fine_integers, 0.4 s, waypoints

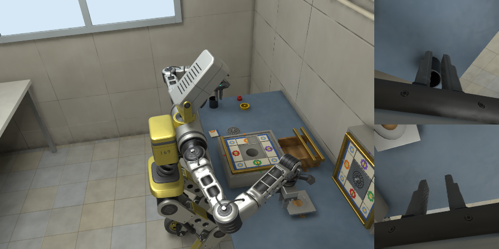R 352 -398 162, 0 0 -100, -5 -100 0, 28. L 313 472 109, -1 0 -100, -98 -19 1, 16. Base. Camera -69 -1103 1161, 8 79 -61, 98 -16 -8
35239,-39777,16175,-31364,779,34,2823,31273,47205,10941,24159,-19995,-37,1601,0,0,0

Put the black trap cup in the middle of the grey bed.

35242,-39761,16200,-31368,778,24,2823,29642,54263,9120,24486,-19709,-19,1601,0,0,2
